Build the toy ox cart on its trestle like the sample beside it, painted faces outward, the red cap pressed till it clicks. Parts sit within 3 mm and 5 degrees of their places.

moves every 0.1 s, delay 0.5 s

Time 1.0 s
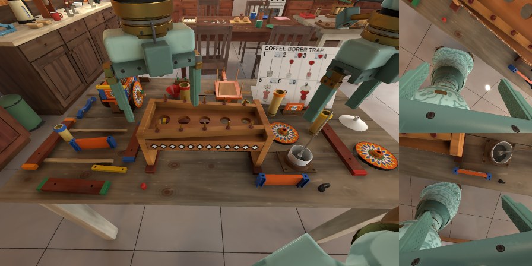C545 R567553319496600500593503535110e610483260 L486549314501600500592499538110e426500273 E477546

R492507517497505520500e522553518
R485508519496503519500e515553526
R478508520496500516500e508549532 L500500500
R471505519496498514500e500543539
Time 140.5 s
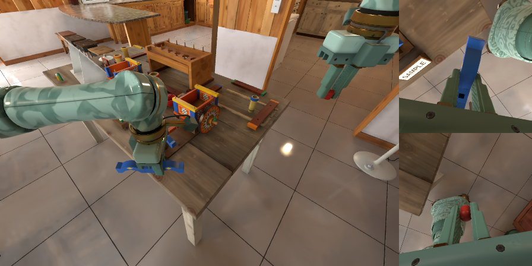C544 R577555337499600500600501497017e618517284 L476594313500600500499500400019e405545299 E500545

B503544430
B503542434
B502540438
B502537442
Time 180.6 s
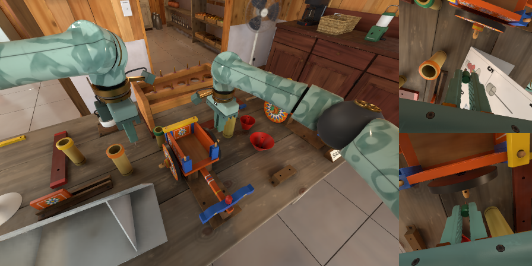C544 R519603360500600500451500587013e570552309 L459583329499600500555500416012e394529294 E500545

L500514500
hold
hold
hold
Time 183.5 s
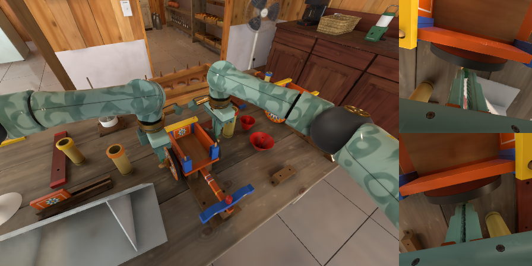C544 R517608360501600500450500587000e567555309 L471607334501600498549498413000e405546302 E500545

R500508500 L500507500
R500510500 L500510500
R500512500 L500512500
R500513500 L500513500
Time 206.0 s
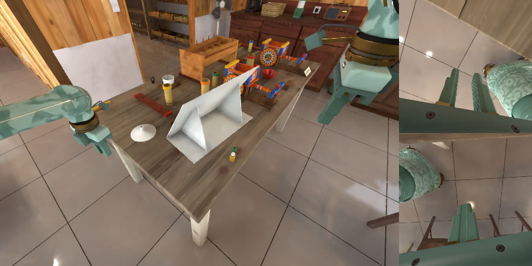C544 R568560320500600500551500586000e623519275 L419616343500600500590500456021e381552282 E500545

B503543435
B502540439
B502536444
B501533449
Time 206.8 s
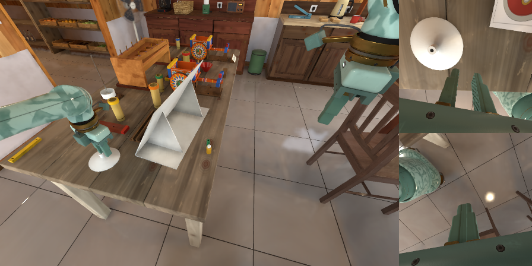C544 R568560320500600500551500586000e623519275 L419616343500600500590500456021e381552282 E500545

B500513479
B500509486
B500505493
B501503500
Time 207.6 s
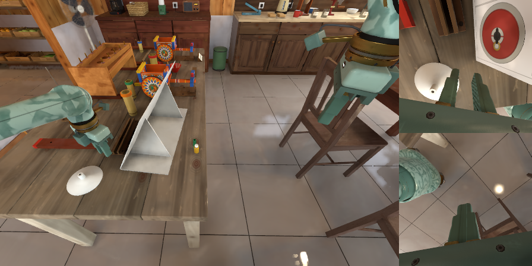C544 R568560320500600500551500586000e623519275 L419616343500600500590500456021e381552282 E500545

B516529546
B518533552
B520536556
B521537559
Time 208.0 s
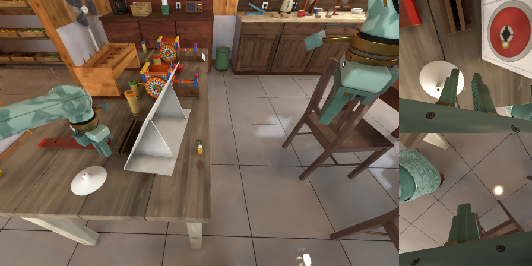C544 R568560320500600500551500586000e622519275 L418615343500600500590501456021e380552282 E500545

B521538560
B521537559
B520536556
B518533552
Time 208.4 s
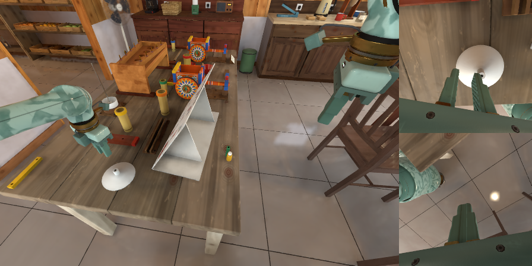C544 R568560320500600500551500586000e622519275 L419616343500600500590500456021e380552282 E500545

B516529546
B514523538
B511518529
B507512519
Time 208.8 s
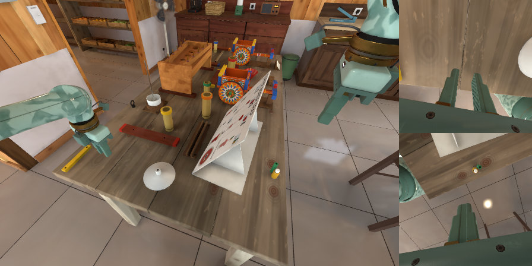C545 R568560320500600500551500586000e623519275 L419616343500600500590500456021e381552282 E500545

B503506509
hold
hold
hold
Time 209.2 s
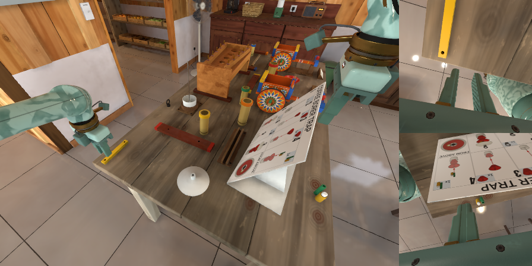C545 R568560320500600500551500586000e623519275 L419616343500600500590500456021e381552282 E500545

hold
hold
hold
L504501516500501500538
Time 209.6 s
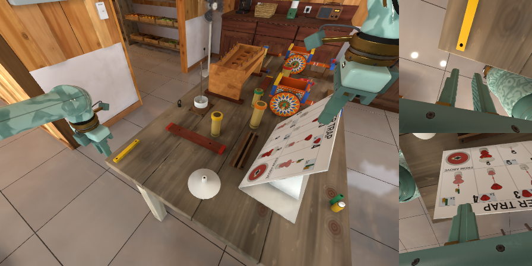C544 R568560320500600500551500586000e623519275 L419616343500600500590500456021e381552282 E500545

L508504533500502500500
L510508543500503500500
L510511544500503500500
L507519529
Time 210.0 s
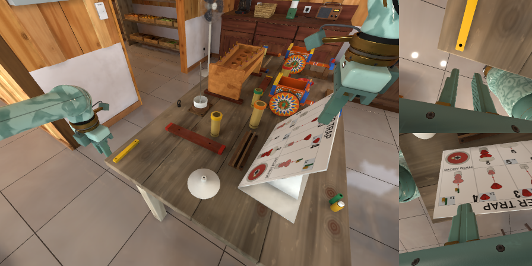C544 R568560320500600500551500586000e623519275 L419616343500600500590500456021e381552282 E500545

L503526511501501500500
L500518502
L500506500
hold
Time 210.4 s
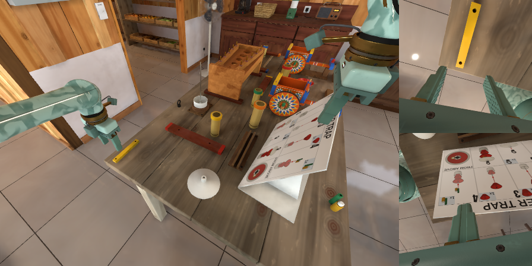C545 R568560320500600500551500586000e623519275 L422618358500600499589499454059e394555294 E500545

hold
L498507493500501500480
L496515487
L496519490
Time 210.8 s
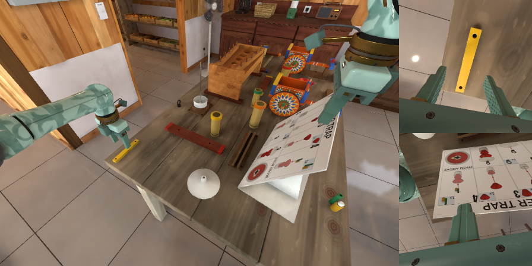C544 R568560320500600500551500586000e623519275 L423626363501600499588499452059e399559296 E500545

L498520496
L500517499500500501500
L501512499
L500506499
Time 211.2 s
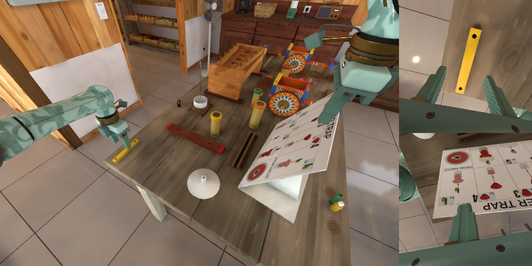C544 R568560320500600500551500586000e622519275 L423628362500600500588500452048e397560295 E500545

hold
hold
L500499500500500500460
hold
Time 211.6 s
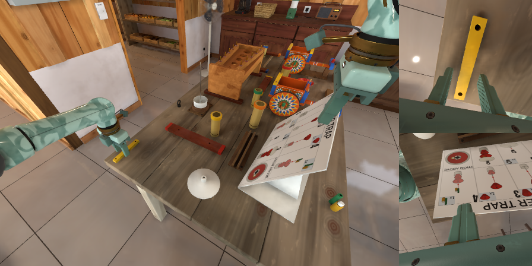C544 R568560320500600500551500586000e623519275 L422636359500600500588500452039e397564294 E500545

hold
hold
hold
hold
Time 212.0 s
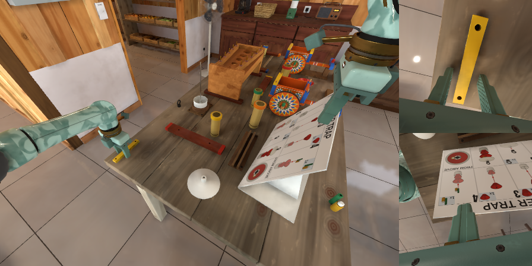C544 R568560320500600500551500586000e623519275 L422638359500600500588500452039e398564294 E500545

L500488500
L500476500
L499470499500500499500
L501470498
L506469497500501500500
L513468495500502500500
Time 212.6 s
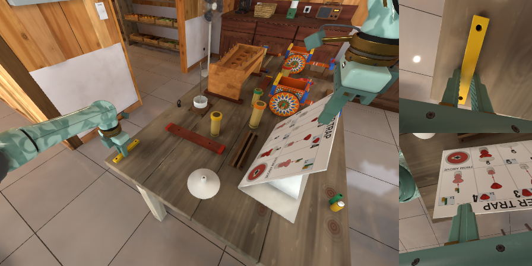C544 R568560320500600500551500586000e623519275 L422638360500600500588500452016e398564294 E500545

L521465492500504500500e498480503
L526462490499505500500
L528460489499505500500
L528460489500505500500
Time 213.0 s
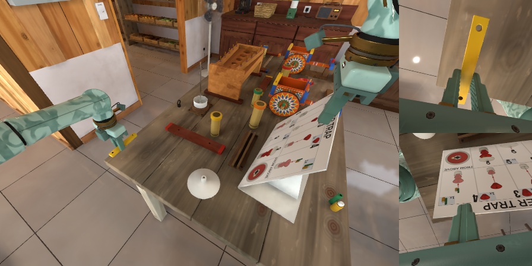C544 R568560320500600500551500586000e623519275 L422626359501600500588500452016e394559293 E500545

L528460489500506500500
L529459489499506500500
L529459489499505500500
L529460489500505500500
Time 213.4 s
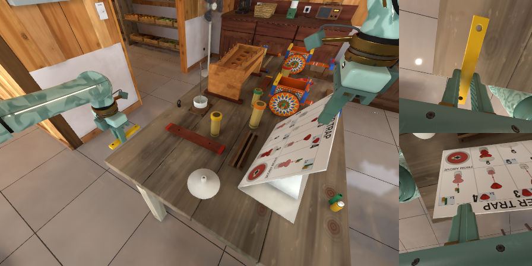C544 R568560320500600500551500586000e623519275 L431611356500600500585500447016e393551294 E500545

L529460489500505500500
L528460489499505500500
L527460489499505500500
L527462489500505499500
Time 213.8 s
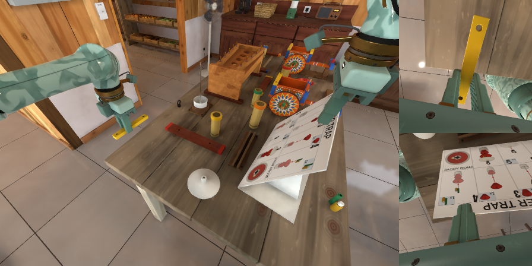C544 R568560320500600500551500586000e623519275 L443593351500600500580500440016e395541296 E500545

L523467491500505499500
L517475493500504500500
L509486496
hold
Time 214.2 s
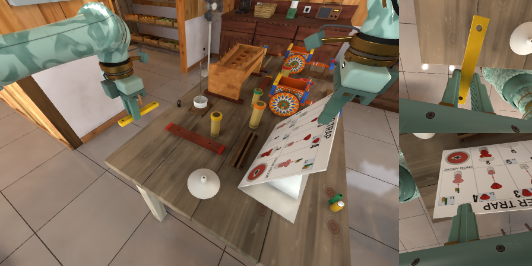C544 R568560320500600500551500586000e623519275 L456575346499600500575501434016e401530299 E500545

hold
hold
hold
hold
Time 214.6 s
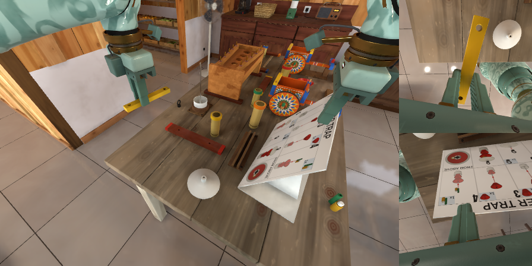C544 R568560320500600500551500586000e622519275 L466561342500600500570500429016e408520300 E500545

B499498497
B496493489
B491487478
B486480466
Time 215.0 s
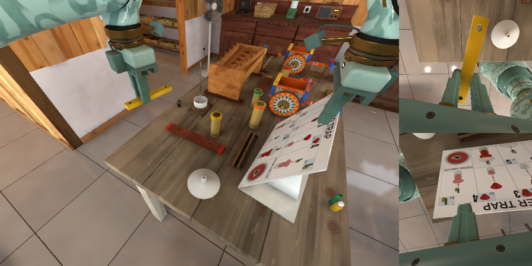C544 R568560320500600500551500586000e623519275 L466560342500600500570500429016e409519300 E500545

B482474456
B478469448
B476466441
L501499498 B474463437
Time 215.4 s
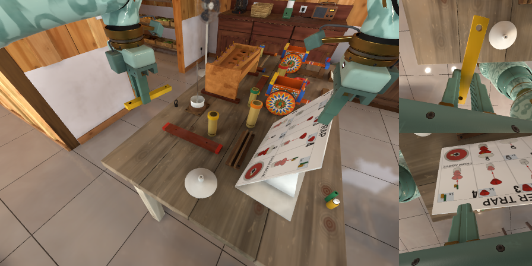C545 R568560320500600500551500586000e622519276 L466560342500600500570500429016e408519299 E500545

B473462435
B473463436
B474465439
B477467444
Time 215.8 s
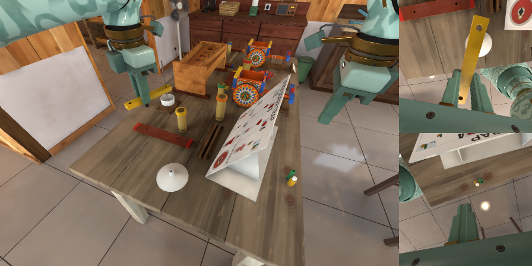C545 R568560320500600500551500586000e619519279 L466560342500600500570500429016e405519299 E500545

B480471451
B484476460
B488483470
B493489482
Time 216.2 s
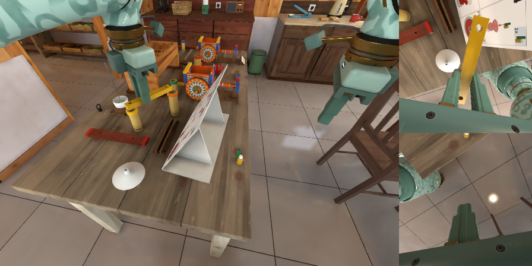C544 R568560320500600500551500586000e622519275 L466560342499600500570500429016e408519300 E500545

hold
B500497503
B500494510
B500489518
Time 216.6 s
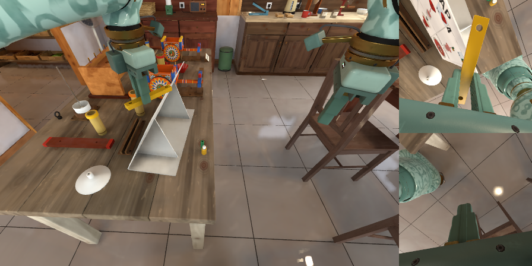C544 R568560320500600500551500586000e620519277 L466560342499600500570501429016e406519300 E500545

B500485524
B500480530
B501476537
B502472543
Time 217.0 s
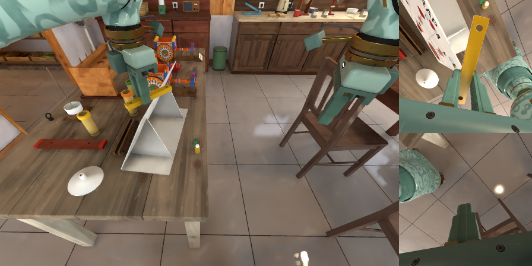C545 R568560320500600500551500586000e623519274 L466560342500600500570500429016e409519300 E500545

B502469548
B501466553
B502462559
B502459564
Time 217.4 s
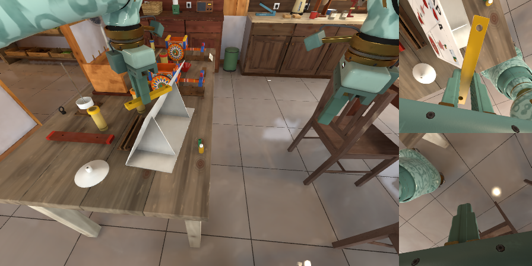C544 R568560320500600500551500586000e622519273 L466560342500600500570500429016e409519302 E500545

B503456568
B503454571
B503452574
B503451577
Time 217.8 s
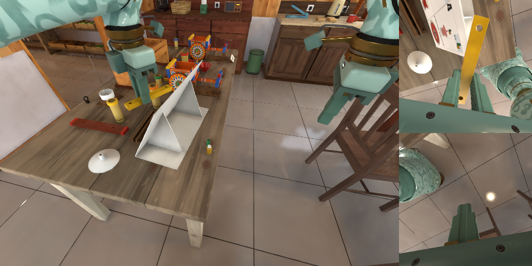C544 R568560320500600500551500586000e622519272 L466560342500600500570500429016e409519302 E500545

B504449579
B504448581
B504447582
B504446582
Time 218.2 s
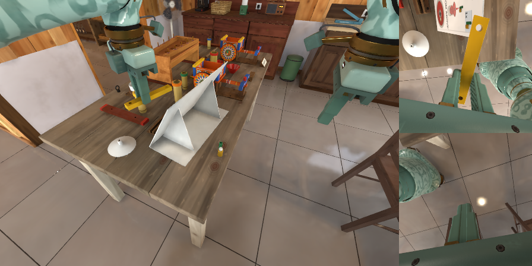C544 R568560320500600500551500586000e622519272 L466560342500600500570500429016e408519303 E500545

B504447582
B504447582
B504448581
B504449579
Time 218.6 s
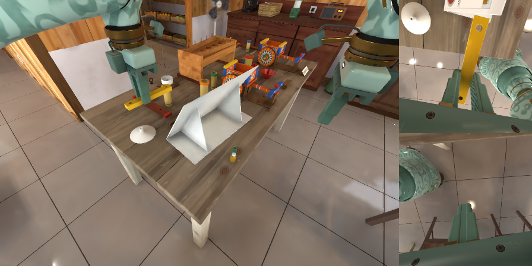C544 R568560320500600500551500586000e621519271 L466560342500600500570500429016e408519303 E500545

B503451577
B503452574
B503454571
B503457567
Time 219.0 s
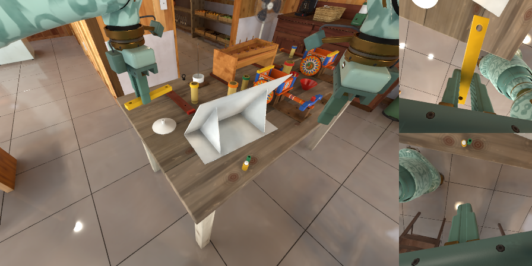C544 R568560320500600500551500586000e622519271 L466560342500600500570500429016e408519303 E500545

B502460562
B502463558
B502466553
B501469547
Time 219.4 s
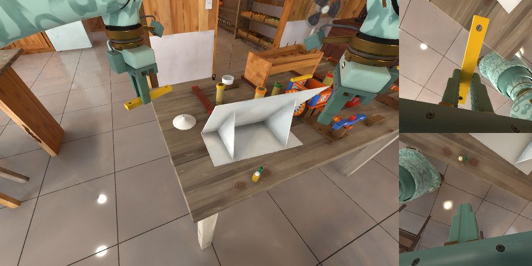C544 R568560320500600500551500586000e622519272 L466560342500600500570500429016e408519303 E500545

B501473542
B501477536
B501481529
B500485523
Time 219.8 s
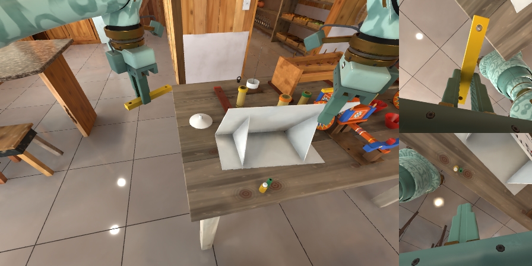C544 R568560320500600500551500586000e622519273 L466560342500600500570500429016e408519302 E500545

B500489516
B500494509
hold
B502498497
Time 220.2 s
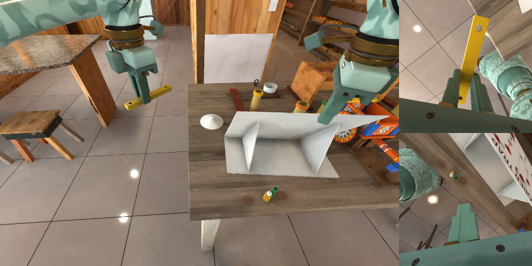C544 R568560320500600500551500586000e622519274 L466560342500600500570500429016e408519301 E500545

B504494491
B506490486
B508486481
B511483477
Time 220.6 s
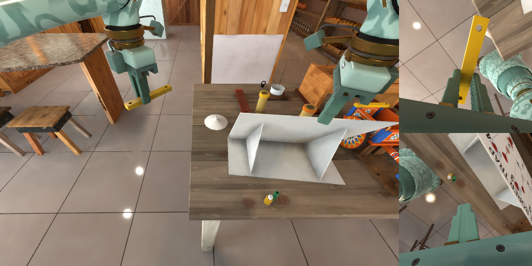C544 R568560320500600500551500586000e622519275 L466560342500600500570500429016e408519300 E500545

B513480472
B514476468
B516473464
B518471460
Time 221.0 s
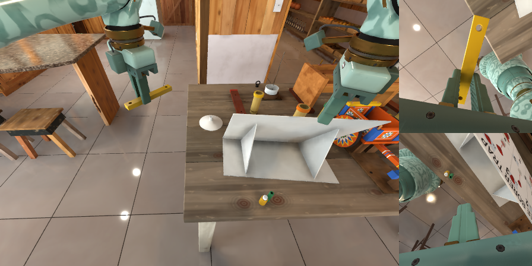C544 R568560320500600500551500586000e621519276 L466560342500600500570500429016e407519299 E500545

B519468457
B520466454
B521465452
B521464450
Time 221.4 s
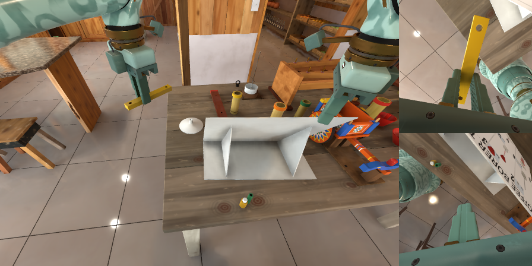C545 R568560320500600500551500586000e621519276 L466560342500600500570500429016e406519298 E500545

B522462449
B522462449
B522462449
B522462448
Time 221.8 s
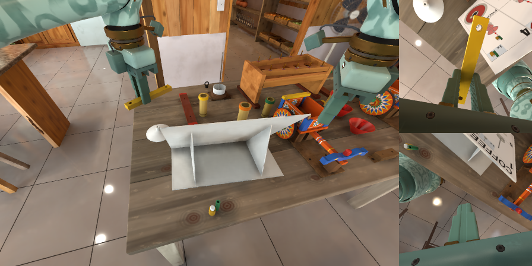C545 R568560320500600500551500586000e620519276 L466560342500600500570500429016e405519297 E500545

B522463449
B521464451
B520465453
B520467456
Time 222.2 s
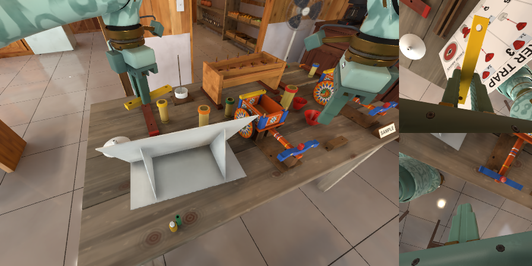C545 R568560320500600500551500586000e619519276 L466560342500600500570500429016e405519297 E500545

B519469458
B517472461
B515475466
B513478470
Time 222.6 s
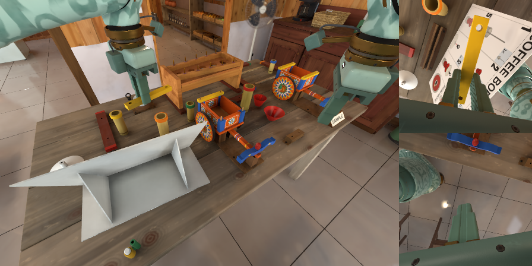C545 R568560320500600500551500586000e619519276 L466560342500600500570500429016e405519297 E500545

B512481474
B510484478
B507488483
B505492489
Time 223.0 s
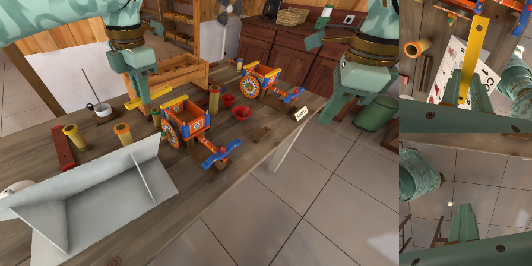C545 R568560320500600500551500586000e620519275 L466560342499600500570500429016e406519298 E500545

B503496494
hold
hold
hold
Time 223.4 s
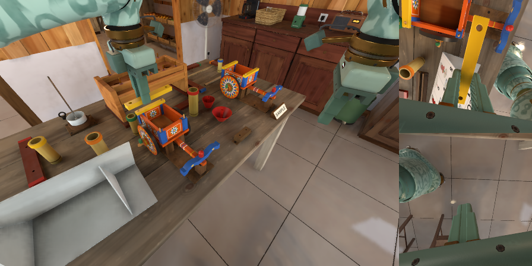C545 R568560320500600500551500586000e621519275 L466560342499600500570500429016e407519299 E500545

hold
hold
hold
hold
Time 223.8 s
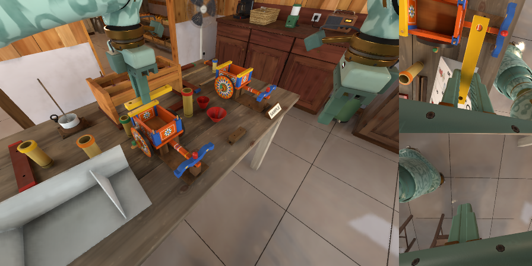C545 R568560320500600500551500586000e623519275 L466560342500600500570500429016e409519300 E500545

L500512507
L499525516
L499534522
L499538525500499500500
L499540525
L499539525
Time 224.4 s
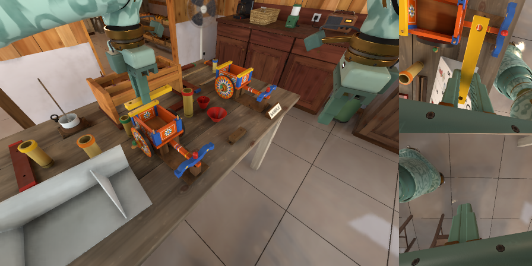C544 R568560320500600500551500586000e623519275 L466560342500600500570500429016e409519300 E500545

L498533522
L499525516
L500513508
hold
